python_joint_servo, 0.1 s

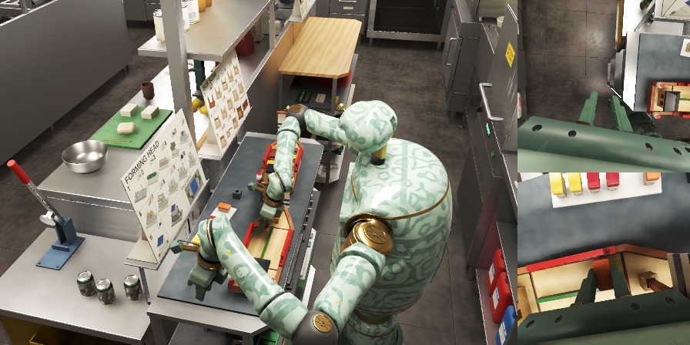R joints 99 28 -112 123 89 -88 127, 409 -94 976, 32 0 -95, 0 -100 0, 26. L joints 114 80 -89 113 133 -115 62, 424 398 1177, 25 -5 -97, -18 -98 0, 24. Torso joints 380. Base. Camera 69 1137 2081, 22 -79 -57, -97 -26 -2
right.servo_j([1.737, 0.496, -1.959, 2.149, 1.545, -1.531, 2.210])
right.gripper.move(0.026)
left.servo_j([1.997, 1.389, -1.551, 1.975, 2.327, -1.998, 1.082])
left.gripper.move(0.024)
torso.move(0.380)
base.move(0.000, 0.000, 0.000)

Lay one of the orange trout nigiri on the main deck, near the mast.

right.servo_j([1.724, 0.495, -1.964, 2.145, 1.529, -1.527, 2.211])
right.gripper.move(0.024)
